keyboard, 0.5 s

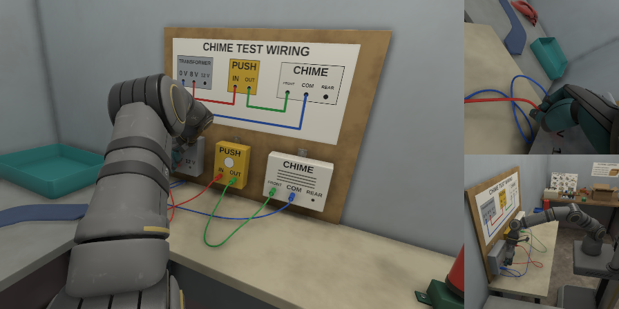R -163 310 701, 10 98 16, -92 3 39, 0, tips 24 40 100, 17 41 103, 3 46 103. Base. Camera 1243, 3 33 94, 100 -9 0

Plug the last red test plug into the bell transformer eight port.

> z23 thumb -3 -20 5 index 1 15 3 middle 0 9 2
